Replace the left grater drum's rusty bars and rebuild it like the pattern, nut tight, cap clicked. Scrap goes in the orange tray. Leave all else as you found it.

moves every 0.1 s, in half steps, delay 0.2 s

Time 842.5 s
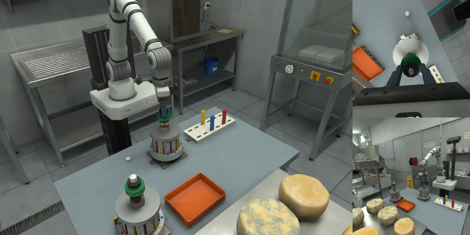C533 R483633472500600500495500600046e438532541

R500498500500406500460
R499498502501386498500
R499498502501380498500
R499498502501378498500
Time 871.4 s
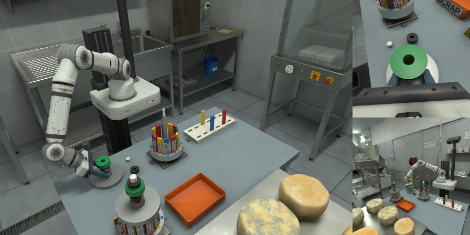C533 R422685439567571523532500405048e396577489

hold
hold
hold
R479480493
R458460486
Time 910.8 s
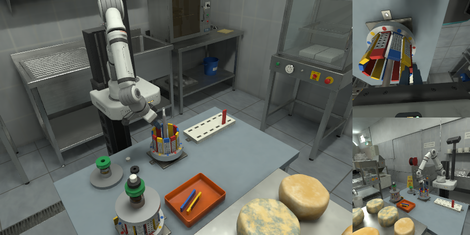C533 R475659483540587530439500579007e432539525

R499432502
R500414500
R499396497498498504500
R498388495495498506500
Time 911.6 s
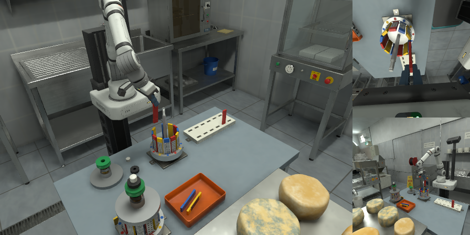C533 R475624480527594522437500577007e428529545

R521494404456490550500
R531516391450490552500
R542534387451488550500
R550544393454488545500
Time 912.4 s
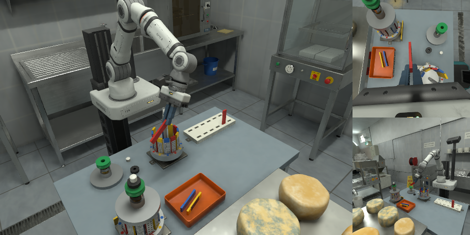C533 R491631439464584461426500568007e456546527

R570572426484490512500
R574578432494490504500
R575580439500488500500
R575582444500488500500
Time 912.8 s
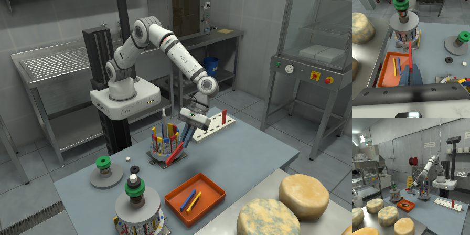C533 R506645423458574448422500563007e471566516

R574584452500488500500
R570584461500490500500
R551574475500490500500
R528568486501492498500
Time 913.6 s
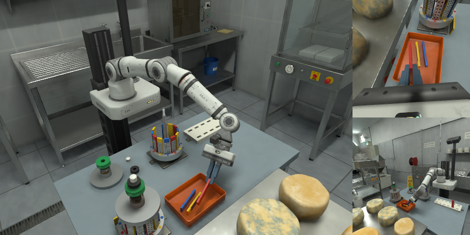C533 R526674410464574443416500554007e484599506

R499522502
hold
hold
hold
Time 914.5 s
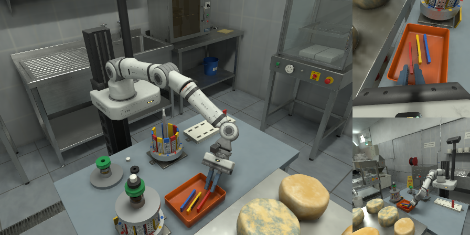C533 R526682410464574443415500553018e485606505

hold
R500470500
R499444502
R501440513507502494500
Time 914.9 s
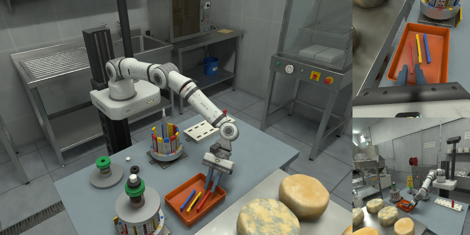C533 R526682410464574444415500553018e485605505

R507454529516506489506
R517460560523508484500
R524462594529510480500
R529464616531510479500
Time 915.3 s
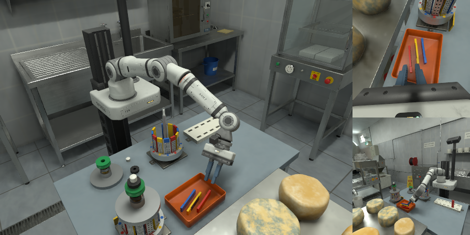C533 R527671415467580450417500556023e483594508

R532468624531510479500
R535474627529510478500
R534474629527510479500
R533476631527510479500
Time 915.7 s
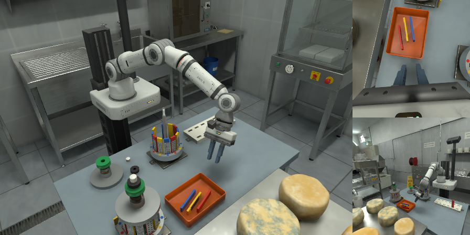C533 R533664439478593471421500561024e481576516

R534478629527510479500
R534480629525510478500
R534480629525510478500
R534482629525510478500
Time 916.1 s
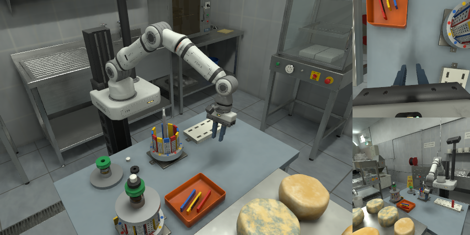C533 R540659463490599488425500566024e479565524

R536484630526510476500
R536486630524510476500
R536486630525510474500
R537490628526510472500
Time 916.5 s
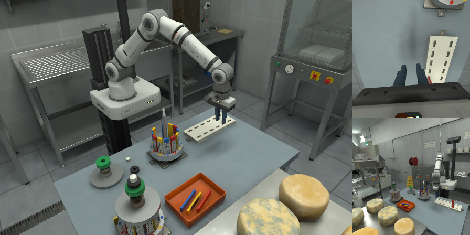C533 R548655494508599508430500572024e474552537

R537496619526510470500
R531504597526510472500
R523514567522510475500
R512528536514506482500
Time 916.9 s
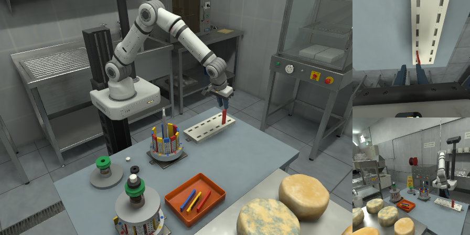C533 R556653520529593524436501577024e471547544

R505536513
R501524503503502497500
R500508500
R498500499500500500500
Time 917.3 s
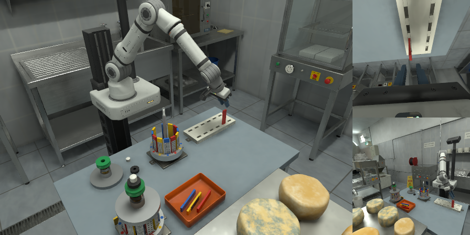C533 R558659527539587530439500579024e473548543

R500500500
hold
R500502500
R499516502
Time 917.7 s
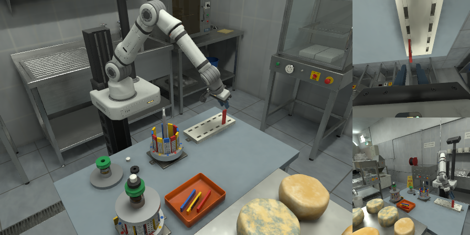C533 R558659526539587530439500579024e473548543

R501532503
R504540502
R502538501
R499522502
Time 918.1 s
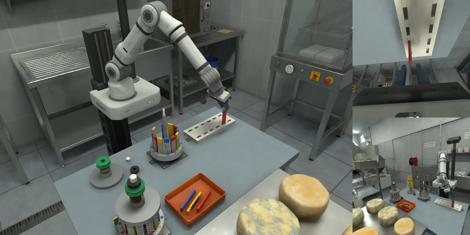C533 R558664527539587530439500579024e476551542

hold
R500500500
R500500500500500500476
hold
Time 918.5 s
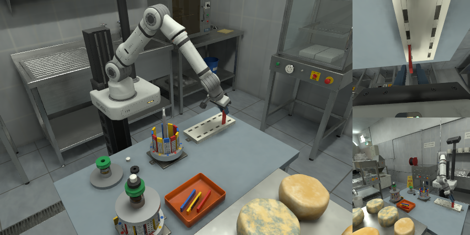C533 R558668527539587530439500579024e477552541

hold
hold
hold
hold
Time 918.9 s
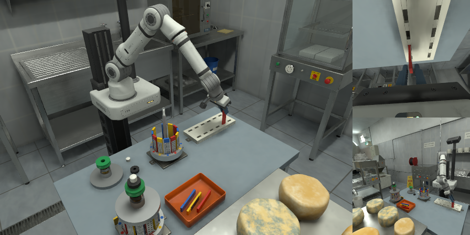C533 R559668527539587530439500579008e477552541

hold
hold
R500478500
R498458499
R491446496
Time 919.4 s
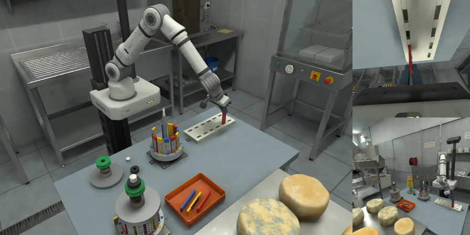C533 R559667527539587531439500579007e476551542

R481444489
R452442474
R423440461
R404442450
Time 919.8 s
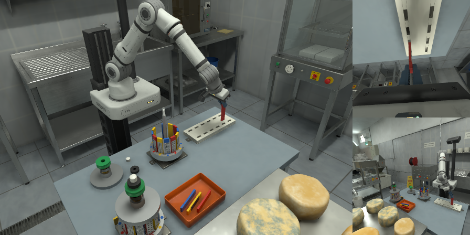C533 R556656525539587530439500579007e471547543

R397446447
R395450446500500500500
R393452446
R392454443
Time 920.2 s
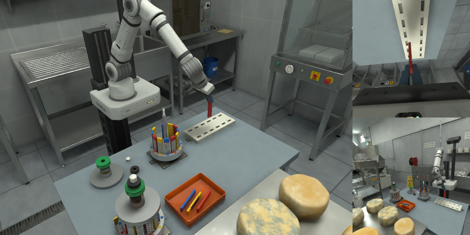C533 R532643513540587530439500579007e452536544

R390458442
R390460442
R390462442
R390464442
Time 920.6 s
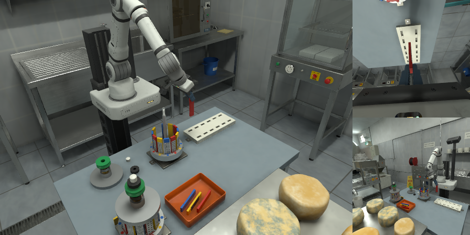C533 R509634501540586530439500579007e439531545

R390468442
R396478445500498500500
R406488449
R433504464
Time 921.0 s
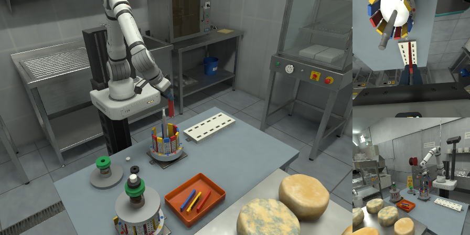C533 R485627489540586530439501579007e429530545

R460520478
R483548490
R495572496
R500586500
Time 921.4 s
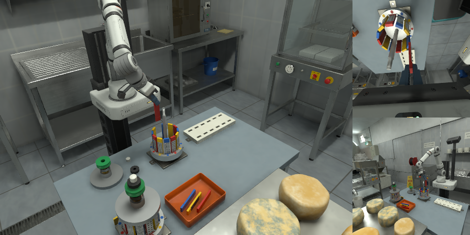C533 R475631483540587530439500579007e427531540

R500588500
R500576500
R500556500
R499530502
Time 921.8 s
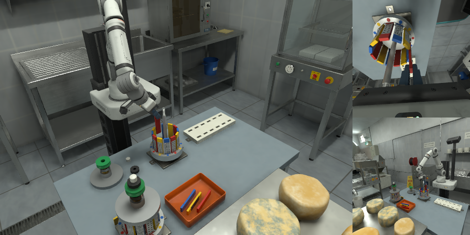C533 R475649483540587531439500579007e430536530

hold
R500500500
hold
R500500500
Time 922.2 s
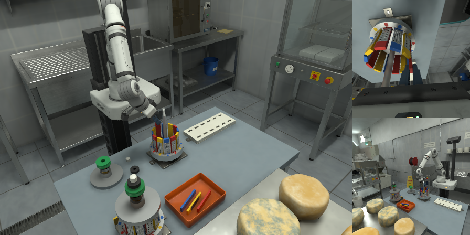C533 R475653483540587530439500579007e431537528

R500502500
R500506500
R501508498
R500510500
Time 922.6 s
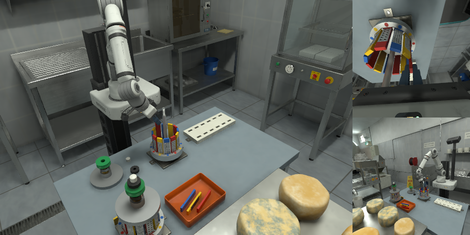C533 R475654483540587530439500579007e431537528

R500510500
R500510500
R500512500
R500512500
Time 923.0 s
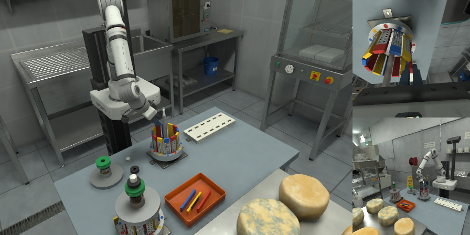C533 R475656483540587531439500579007e432538527

R500512500
R500510500
R500510500
R500508500
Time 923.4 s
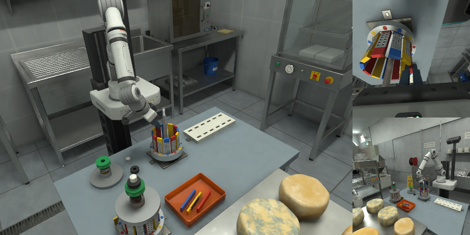C533 R475659483540587531439500579007e432539525

hold
hold
R500500500
hold
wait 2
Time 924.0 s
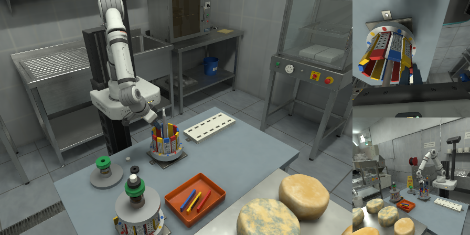C533 R475660483540587530439500579007e432540524

R500500500500500500513
hold
hold
hold
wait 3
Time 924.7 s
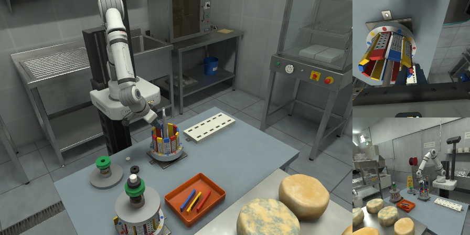C533 R475660483540587531439500579020e432540524

hold
hold
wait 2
R500474500
R498452499500496500500
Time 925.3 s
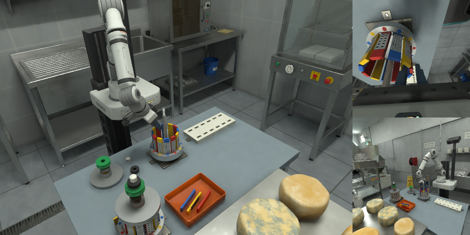C533 R475660483540587530439500579020e432540524

R486450496500476500500
R472464490500452500500
R452480476500436500500
R432490465500428500540
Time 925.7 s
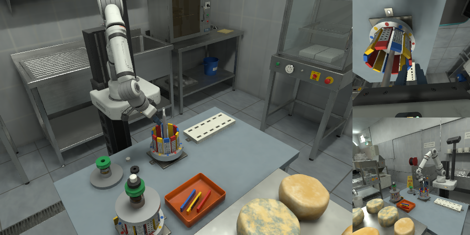C533 R473651483536587535430501571020e431538527

R418496457500424500500
R410502451500422500500
R405508447500422500500
R403512443498424499500
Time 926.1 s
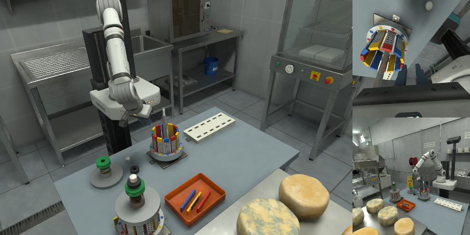C533 R459649475513587548403501525029e431544518

R404518440486426498500
R409520440472430494500
R415520440466432487500
R422520439464434482500
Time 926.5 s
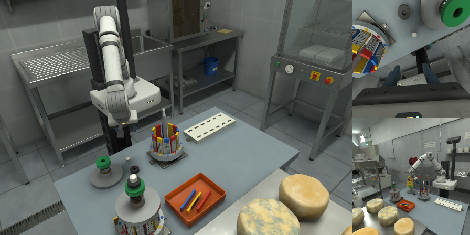C533 R438652462488590542405501470060e428546513

R428524440463436475500
R436522443464438468500
R446520450469444466500
R454520455473448466500
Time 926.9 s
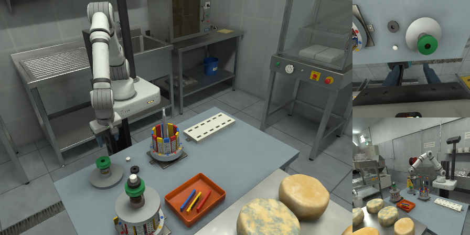C533 R422657449490599512429501429060e419543517

R463520461478452466500
R467518466481454463500
R470518469485452460500
R474520471488450458500
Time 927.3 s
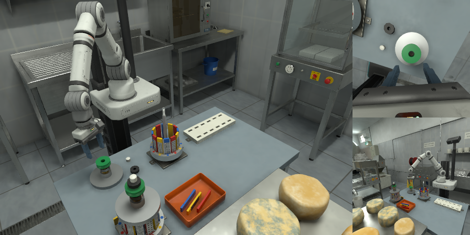C533 R412661440514599495461501408060e409545515

R480524476491448452500
R487528481494444449500
R500534491501442448500
R514538502506446452500
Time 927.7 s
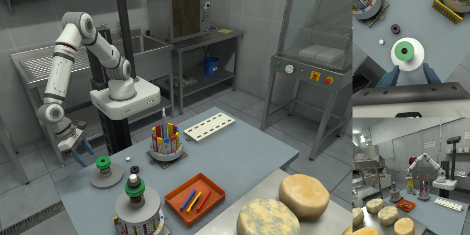C533 R407666435547588500498501400060e396558503

R526536510506464468500
R528530510503482484500
R520516509
R507506503
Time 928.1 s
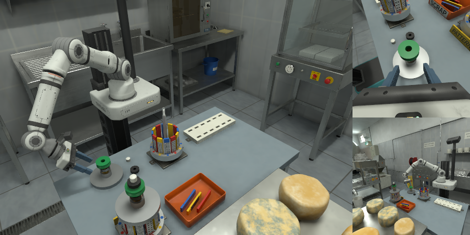C533 R411673435567571521530500405060e391574492

hold
R499500502
R502502501
R513512506
R525524509
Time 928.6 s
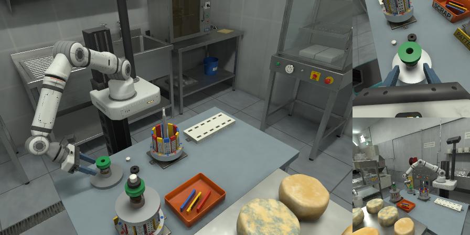C533 R412675436567570522532500405060e392574492

R532532512
R532532512
R530532511
R529528509
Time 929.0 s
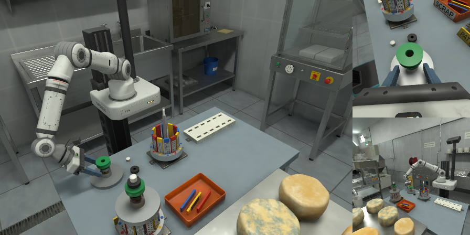C533 R417680438567570522532500405060e394575490

R517518506
hold
hold
R500500500500500500460
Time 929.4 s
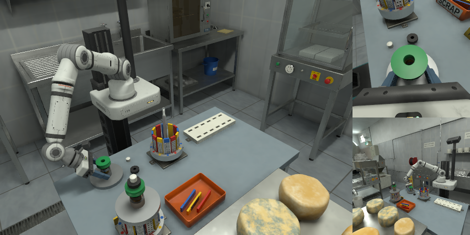C533 R422685439567570523532500405060e396577489

R500500500500500500460
R500500500500500500460
R500498500500500500460
R500498500500500500460
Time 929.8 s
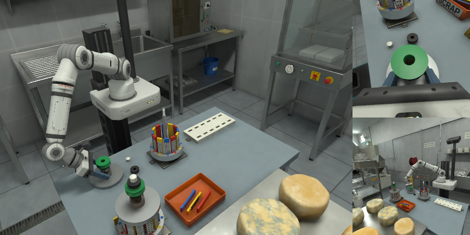C533 R422685439567570522532500405048e396577489

R500498500500500500490
R500498500500500500490
R500498500500500500490
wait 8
R500486500
R500476500
R500468500
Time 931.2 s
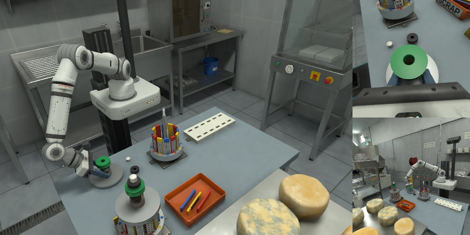C533 R422685439567571522532500405043e396576490

R499466502
R497468501
R497468501
R500470500
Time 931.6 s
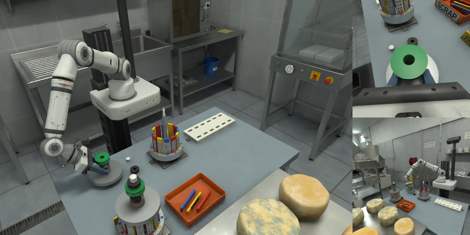C533 R422679439567571522532500405043e397572492

R500470500
R500466500
R501460503
R510446507
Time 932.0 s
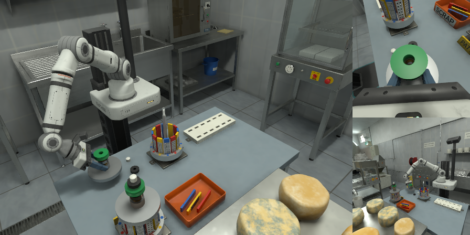C533 R422673439567571522532500405043e397569494

R519430511
R532416517
R542406523
R549404528
